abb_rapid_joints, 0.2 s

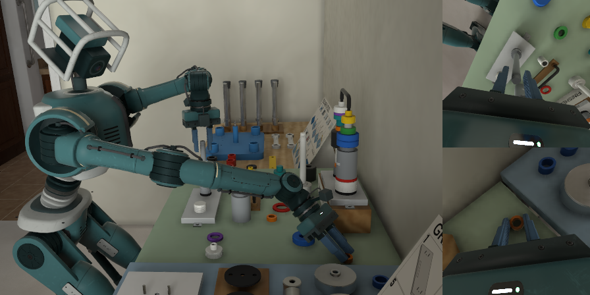R joints 84 18 -109 38 -127 49 75, 759 -309 19, 64 -39 -67, -51 -86 1, 29. L joints 103 27 -84 110 -75 97 -164, 376 59 180, 0 0 -100, 93 37 0, 32. Torso joints 287. Base. Camera 577 -1297 596, -10 95 -29, 99 9 -5
T_ROB_R: MoveAbsJ [83.7,17.8,-108.7,38.1,-126.6,49.4,75.5], vmax, fine, tool0;
T_ROB_R: g_MoveTo 28.9;
T_ROB_L: MoveAbsJ [102.6,27.2,-84.0,110.0,-75.3,96.9,-163.9], vmax, fine, tool0;
T_ROB_L: g_MoveTo 31.9;
Set_torso [286.7];
Set_base [0.0,0.0,0.0];

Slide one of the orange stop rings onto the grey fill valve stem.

T_ROB_R: MoveAbsJ [83.9,17.8,-108.6,38.3,-126.6,49.5,75.5], vmax, fine, tool0;
T_ROB_R: g_MoveTo 21.3;
T_ROB_L: MoveAbsJ [102.7,27.2,-83.9,109.9,-75.2,97.0,-163.9], vmax, fine, tool0;
T_ROB_L: g_MoveTo 71.9;
Set_base [-0.2,0.1,0.0];
